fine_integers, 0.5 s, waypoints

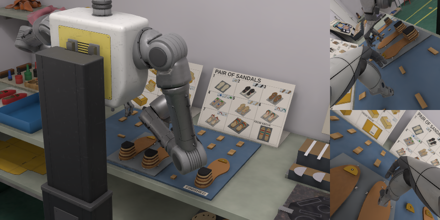R 449 -42 59, 3 3 -100, 100 -1 3, 23, tips 15 23 122, 17 78 124, 7 47 80, -11 44 71. L 441 235 119, 0 0 -100, 0 100 0, 75, tips 11 -5 134, 26 -96 136, 7 -96 136, -11 -44 71. Base. Camera -1088 -947 989, 78 48 -41, 53 -85 3
44865,-4205,5906,-22314,-22027,-675,2321,1517,2323,12246,1725,7834,12403,688,4696,7951,-1065,4355,7099,44143,23489,11861,29,31399,-28,7544,1104,-464,13413,2593,-9619,13558,681,-9638,13585,-1060,-4367,7148,0,0,0

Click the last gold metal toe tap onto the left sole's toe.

44315,-17682,5358,-22259,-22183,-101,2279,1559,2397,12249,1751,7816,12401,689,4686,8023,-1064,4369,7138,44125,23521,11855,26,31398,-12,7473,1070,-480,13412,2590,-9637,13557,678,-9656,13587,-1060,-4359,7110,-3,18,3
